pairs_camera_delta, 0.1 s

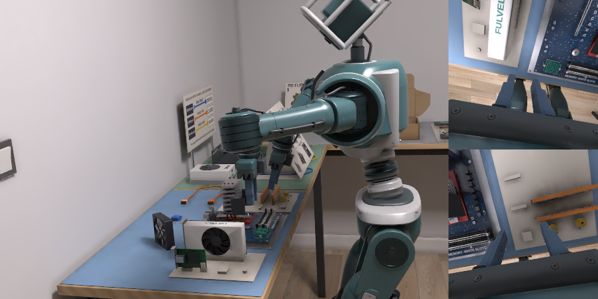R 168 116 1898, -19 94 29, 27 -23 93, 58. L 77 136 1533, 8 97 23, 27 -24 93, 28. Base. Camera 638, -8 -97 -22

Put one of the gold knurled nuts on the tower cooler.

R: position x=+27 y=+14 z=+39 rotation rx=+1.4 ry=-1.0 rz=+4.0 grip=-6 | L: position x=+0 y=+0 z=+0 rotation rx=+0.0 ry=+0.0 rz=+0.0 | base forward=+0 left=+0 turn_left=+0.0
